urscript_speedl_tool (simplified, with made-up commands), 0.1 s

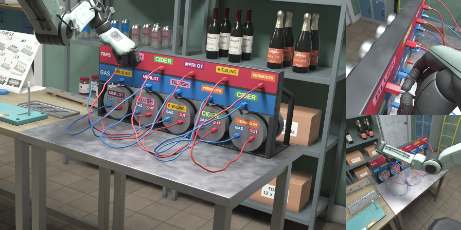R -150 322 1906, 15 89 44, 82 14 -55, 0, tips 19 49 127, 24 69 129, 8 53 79, -13 50 71. Base. Camera 558, 2 25 97, 100 -7 0

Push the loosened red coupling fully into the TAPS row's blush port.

speedl(in_tool([-0.024, 0.001, -0.008, 0.00, 0.00, 0.00]), a=5)
rq_move(254)
set_thumb([0.000, -0.038, 0.013])
set_index([-0.005, 0.030, 0.012])
set_middle([0.000, 0.000, 0.009])
set_ring([0.000, 0.002, 0.014])
set_base([0.000, 0.000, 0.00])
